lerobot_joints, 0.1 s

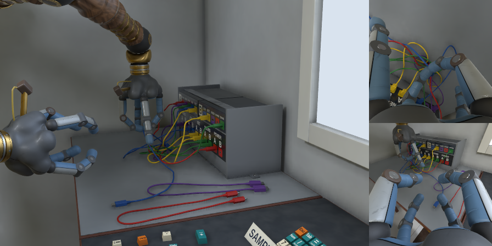R joints 74 76 -141 141 -62 -25 -118, 457 -17 980, 54 82 -18, 52 -49 -69, 55, tips 0 -37 179, 37 0 178, 0 37 179, -37 0 179. L joints -44 92 109 124 -80 -72 -64, 532 354 903, 0 0 -100, -95 -30 0, 0, tips 0 7 164, 123 0 175, 1 -7 165, -116 0 177. Torso joints 337. Base. Camera 727 -830 1209, -5 97 -23, 100 5 -3
{"right_j1.pos": 74.0, "right_j2.pos": 75.5, "right_j3.pos": -141.2, "right_j4.pos": 141.5, "right_j5.pos": -62.1, "right_j6.pos": -25.4, "right_j7.pos": -118.0, "right_grip.pos": 28, "right_thumb_x.pos": 0.0, "right_thumb_y.pos": -37.3, "right_thumb_z.pos": 178.7, "right_index_x.pos": 37.1, "right_index_y.pos": -0.1, "right_index_z.pos": 178.4, "right_middle_x.pos": 0.0, "right_middle_y.pos": 36.9, "right_middle_z.pos": 178.5, "right_ring_x.pos": -37.3, "right_ring_y.pos": 0.2, "right_ring_z.pos": 179.0, "left_j1.pos": -43.8, "left_j2.pos": 92.1, "left_j3.pos": 109.3, "left_j4.pos": 124.5, "left_j5.pos": -80.2, "left_j6.pos": -72.4, "left_j7.pos": -64.2, "left_grip.pos": 0, "left_thumb_x.pos": 0.0, "left_thumb_y.pos": 7.3, "left_thumb_z.pos": 164.2, "left_index_x.pos": 122.7, "left_index_y.pos": 0.1, "left_index_z.pos": 174.9, "left_middle_x.pos": 0.6, "left_middle_y.pos": -6.8, "left_middle_z.pos": 164.9, "left_ring_x.pos": -115.6, "left_ring_y.pos": 0.2, "left_ring_z.pos": 176.8, "t1.pos": 336.9, "forward.pos": 0.0, "left.pos": 0.0, "turn_left.pos": 0.0}

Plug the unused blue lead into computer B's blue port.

{"right_j1.pos": 73.8, "right_j2.pos": 75.8, "right_j3.pos": -141.1, "right_j4.pos": 141.7, "right_j5.pos": -61.8, "right_j6.pos": -25.5, "right_j7.pos": -118.1, "right_grip.pos": 28, "right_thumb_x.pos": 0.0, "right_thumb_y.pos": -37.3, "right_thumb_z.pos": 178.8, "right_index_x.pos": 37.2, "right_index_y.pos": -0.1, "right_index_z.pos": 178.4, "right_middle_x.pos": -0.7, "right_middle_y.pos": 37.7, "right_middle_z.pos": 178.6, "right_ring_x.pos": -37.3, "right_ring_y.pos": 0.2, "right_ring_z.pos": 179.1, "left_j1.pos": -43.8, "left_j2.pos": 93.3, "left_j3.pos": 107.5, "left_j4.pos": 125.4, "left_j5.pos": -82.3, "left_j6.pos": -73.3, "left_j7.pos": -64.5, "left_grip.pos": 0, "left_thumb_x.pos": 0.0, "left_thumb_y.pos": -2.6, "left_thumb_z.pos": 155.9, "left_index_x.pos": 129.6, "left_index_y.pos": 0.1, "left_index_z.pos": 170.3, "left_middle_x.pos": 0.5, "left_middle_y.pos": 8.8, "left_middle_z.pos": 152.6, "left_ring_x.pos": -115.5, "left_ring_y.pos": 0.2, "left_ring_z.pos": 176.9, "t1.pos": 334.7, "forward.pos": 0.0, "left.pos": 0.0, "turn_left.pos": 0.0}
